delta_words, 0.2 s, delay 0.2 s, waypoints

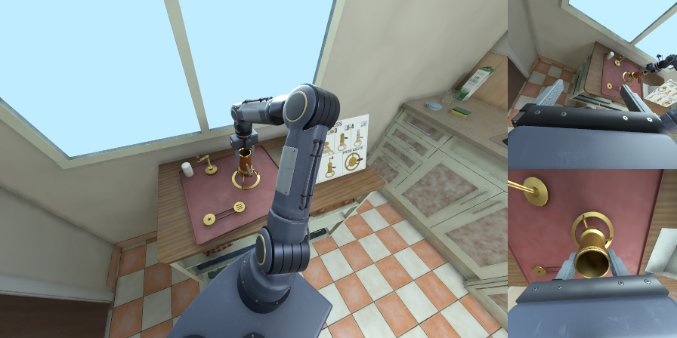R -42 554 562, -1 100 0, 89 0 46, 57. L -438 232 -31, -11 66 74, 82 -36 44, 110. Base. Head -47 49. Camera 732, 0 76 65, 100 0 0

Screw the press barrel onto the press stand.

R down 7 cw 1 close 14 L right 0 tipaway 0 B500500500 E502500
